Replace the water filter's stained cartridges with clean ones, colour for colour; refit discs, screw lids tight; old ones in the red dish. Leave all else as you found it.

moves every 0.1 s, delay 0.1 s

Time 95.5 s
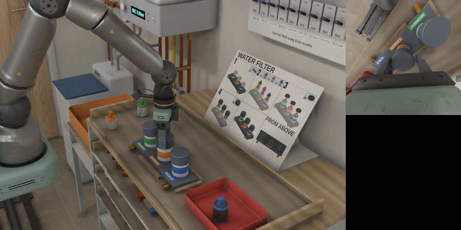C528 R495665515500600500538500592068e426549500

R500500500500559500500
R500500500500559500500
R500500501500558500500
R500500500500558500500
R500500499500559500500
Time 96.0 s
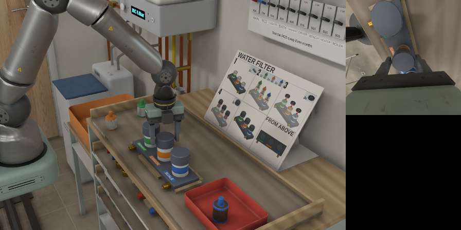C528 R495665515500600500600500506068e426548508

R500500500500559500500e499499510
R500500500500554500500
R500500499500533500500
R500500501500512500460
R500500500500502500460
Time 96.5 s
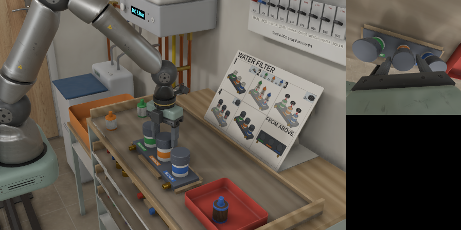C528 R495665515500600500576500436066e426548512

R500500500500499500460
R500500500500499500490
R500500500500496500490
R500500500500475500490
R500500500500452500500
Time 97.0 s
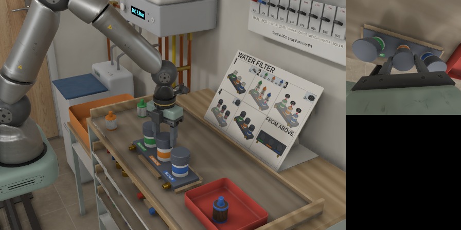C528 R495665515500600500586500449058e426548511

R500500500500443500500
R500500500500442500500e500501485
R500500500500442500500
R500500500500441500500
R500500500500441500500
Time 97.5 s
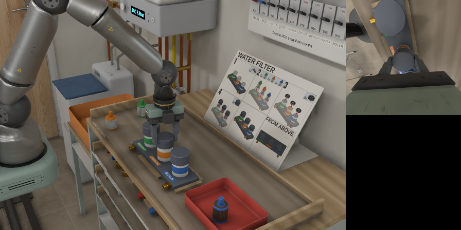C528 R495665515500600500584500554058e426549504

R500500500500441500500
R500500500500441500500e501502483
R500500500500441500500
R500500500500442500500
R500500500500442500500
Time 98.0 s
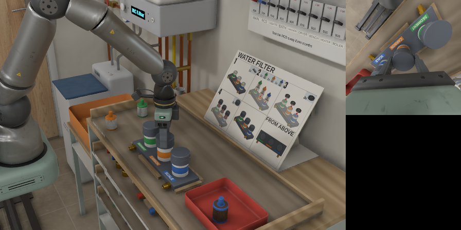C528 R495665515500600500477500597058e427550496

R500500500500441500500e502505481
R500500500500441500500
R500500500500441500500
R500500500500441500500
R500500500500441500500e503510477
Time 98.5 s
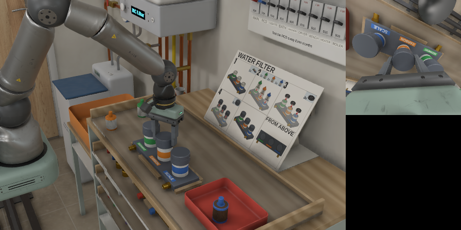C528 R495665515500600500402500521058e428553486

R500500500500442500500
R500500500500442500500
R500500500500441500500
R500500500500441500500e505515475
R500500500500446500500
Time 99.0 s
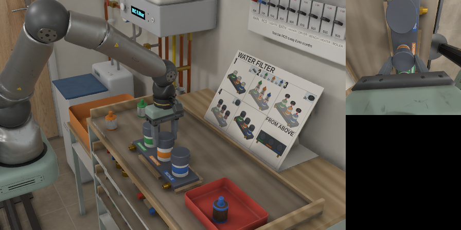C528 R495665516500600500431500428058e430560473

R500497500500467500500
R500494500500488500500
hold
R500499500
hold
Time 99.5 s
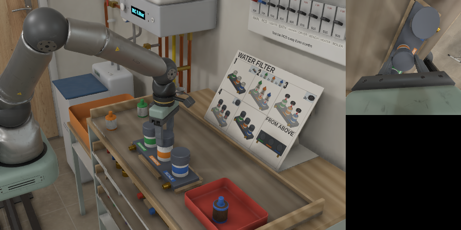C528 R495663515500600500455500411058e430562470

hold
R500490500
R502481502500502500500
R510477512500509500500
R520479524500516500500
R529488534500523500500
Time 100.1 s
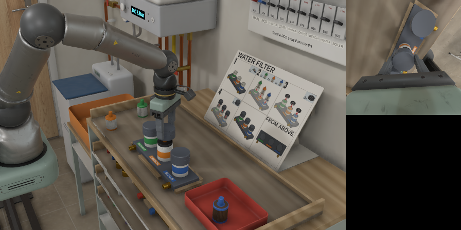C528 R498655519500600500447500415058e431559475

R533499538500527500500e534514528
R532517536500525500500
R526532530500520500500
R517544520500513499500
R510550511500507499500
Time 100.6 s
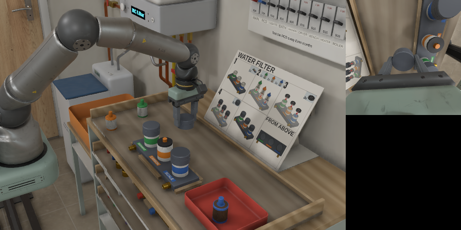C528 R514663537499600500416499445058e449570488

R504545504500503499500
R501535501
R499522500
R500513499
hold
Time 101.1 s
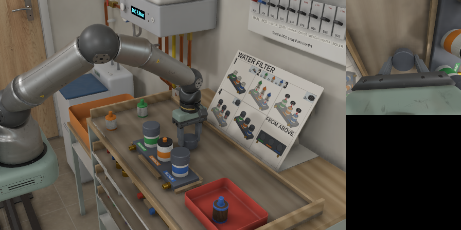C528 R516682539500600500414500449058e455577490

R499501500
hold
hold
R500501500500500500516
hold
hold
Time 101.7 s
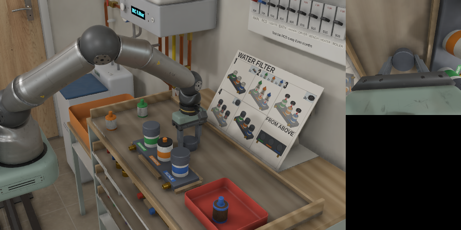C528 R515683539500600500414500449074e455577490

hold
R500493500
R500481500e495494496
R498466497
R493452491
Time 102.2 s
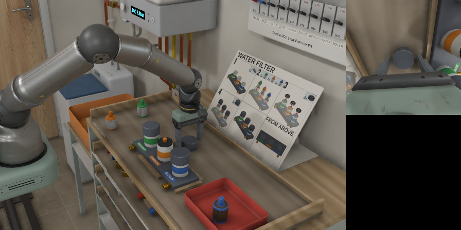C528 R515677539500600500414500449074e452574489

R483452482
R472465468
R466480459500500501489
R464492458e460479478
R469499466
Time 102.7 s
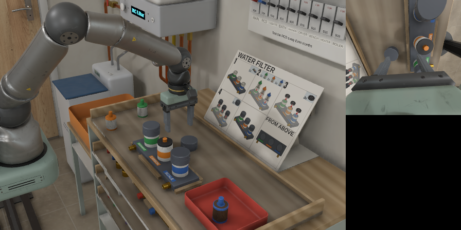C528 R502658524501600500414500449063e432558480

R481501478
R492501490
hold
R499500499
hold
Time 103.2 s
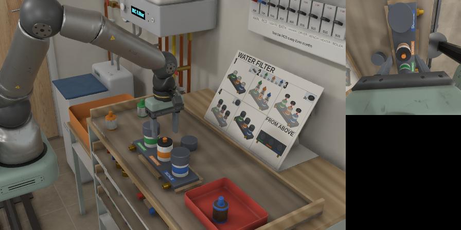C528 R495659515500600500414500449063e426556477

hold
hold
R500510500
R499519500
R499518501
R500512500
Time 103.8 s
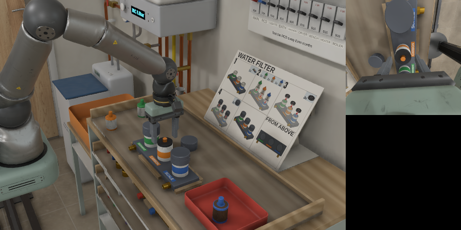C528 R495664515500600500414500449063e429557477

R500506500
hold
R500500500
R500500500500500500460
R500500500500500500460
R500500500500500500460
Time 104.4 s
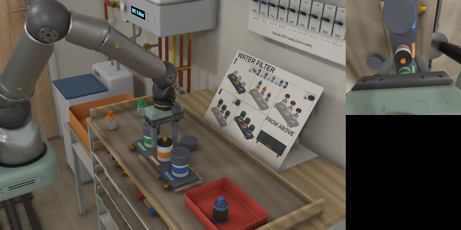C528 R495666516500600500414500449048e430558477

R500500500500500500490
R500498500500500500490
R500487500500500500490
R500477500
R500477500
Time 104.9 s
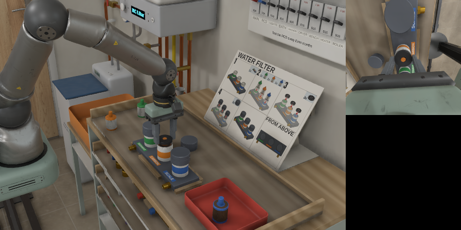C528 R495661516500600500414500449048e427556477

R501484500
R500492500
hold
hold
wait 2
R510500502
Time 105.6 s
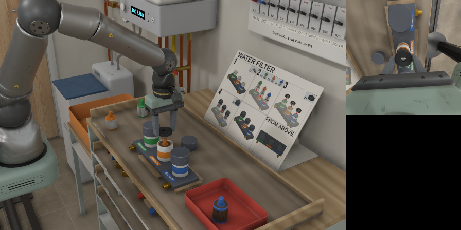C528 R495656515500600500414500449048e425554478

R522500503
R537503506500501500500e530520498
R547507508e539528500
R550517508
R546527508
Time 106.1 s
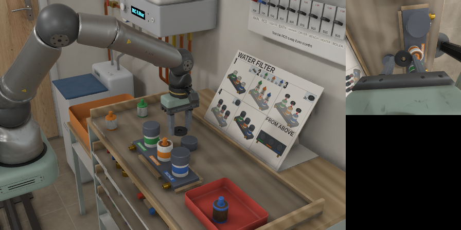C528 R513659518499600500414499449048e442567479

R535538506
R523546504
R511543502
R503535501
R500523500
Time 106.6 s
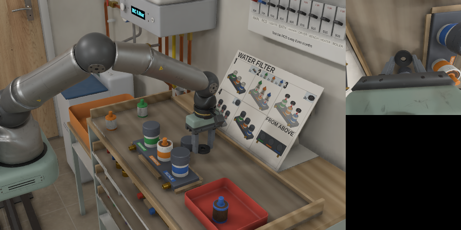C528 R526680521499600500414499449048e456582482

R500513499
R500505500
hold
hold
R500500500500500500515
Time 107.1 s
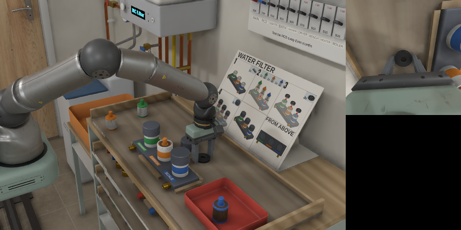C528 R526685521500600500414500449048e457583482

hold
hold
hold
R500498500
R499488500e496496496
R498474500
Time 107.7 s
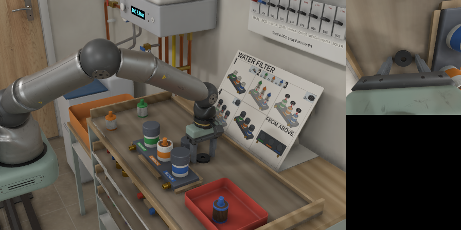C528 R526684521500600500414500449063e456582481

R494458498
R487447498
R471451495
R457464493500500500469
R447482491e456466490
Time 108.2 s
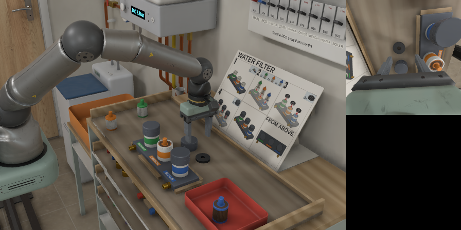C528 R517661519501600500414500449061e440565479

R444498491
R457511493
R475517496
R490518498
R496514499
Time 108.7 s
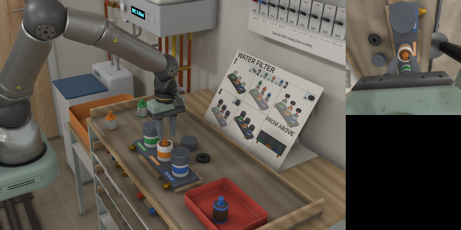C528 R495663515501600500414500449032e429557477

R499508500
hold
R500500500
hold
R500500500500500500468
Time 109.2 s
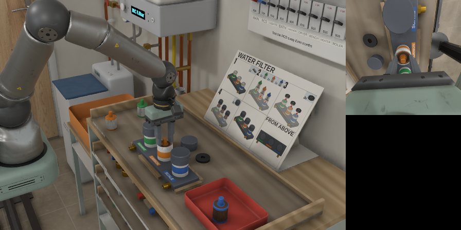C528 R495666515500600500414500449032e430558477

hold
hold
hold
R500498500
R500488500
R501474500
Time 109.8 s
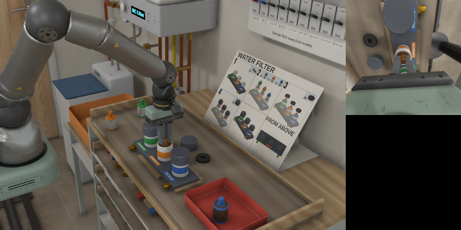C528 R495665515500600500414500449013e428557477

R501457500
R502445497
R508443490e481490501
R517447481
R528461469
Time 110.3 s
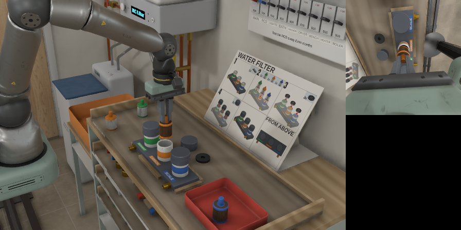C528 R498639512501600500414501449013e418551478

R535476460
R540490454
R541497452
R540501453
R540504453e532532485
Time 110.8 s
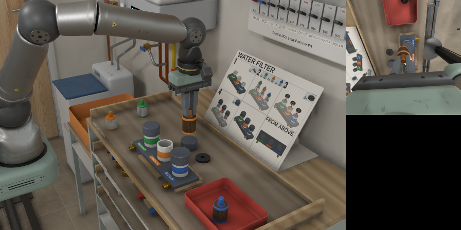C528 R518629489500600500414500449013e431562471

R539513454
R536525458
R527538470
R518546481
R509537490
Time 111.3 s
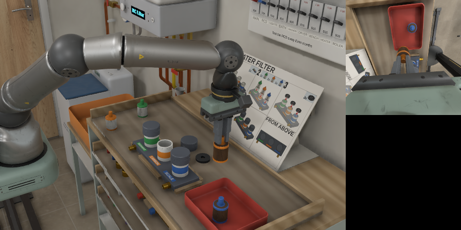C528 R536645468500600500414500449013e446580465

R503522497
R500509500
hold
R500501500
hold
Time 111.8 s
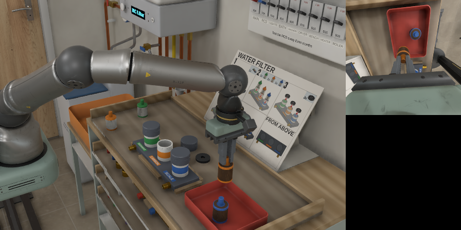C528 R537651467500600500414500449013e447582464

hold
R500512501
R500526501e503510494
R500538500e504515491
R499542500
R500532500
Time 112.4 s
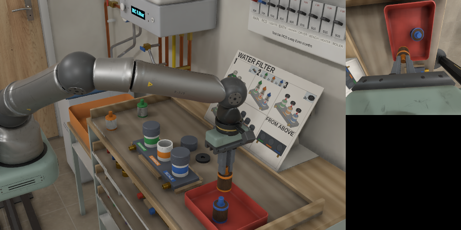C528 R537663467500600500414500449013e449588461

R500517500
R500506500
R500502500500500500519
hold
hold
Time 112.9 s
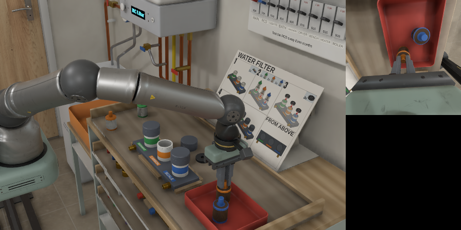C528 R537670467500600500414500449032e449589461

hold
R500498500
R500489500
R497480502
R488476513
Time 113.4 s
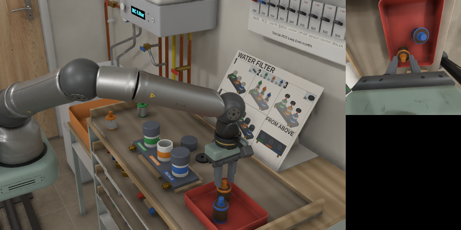C528 R536666468500600500414500449032e448587461

R477479526
R468485537
R462492542e477470505
R460497544
R460500545
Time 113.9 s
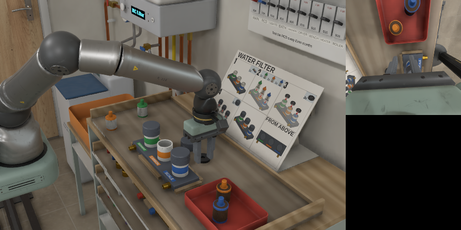C528 R519659487501600499414500449032e436570465

R460500546
R460500545
R460500545e484479516
R461500545e486482517
R460500545e486482520
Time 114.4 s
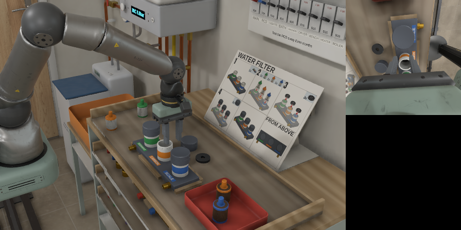C528 R497659512501600499414500449032e427557474

R460500545
R460499545
R460499545
R460500545
R461500545
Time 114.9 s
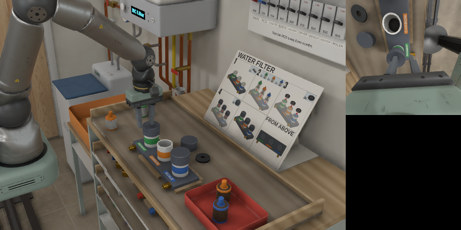C528 R475659537501600499414500450032e419548488

R461500545e493492522
R460500545
R460501545
R461501545
R464504541
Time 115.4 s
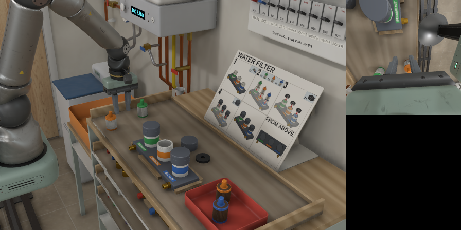C528 R453659561501600499414500449032e415544502

R468508536
R479509523
R490508511
hold
R500501501
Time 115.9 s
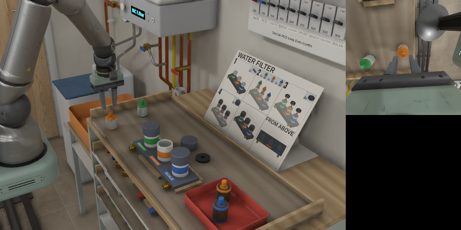C528 R443663572500600500414500449032e418544510

hold
hold
hold
R501511499
R502520498
R502519499
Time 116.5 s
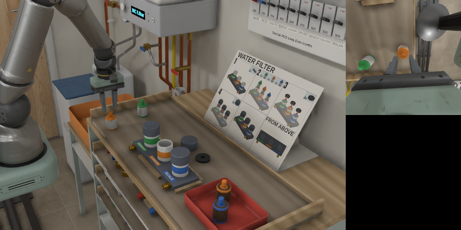C528 R443668572500600500414500449032e422546511

R500513499
R500507500
R500503500500500500468
hold
hold
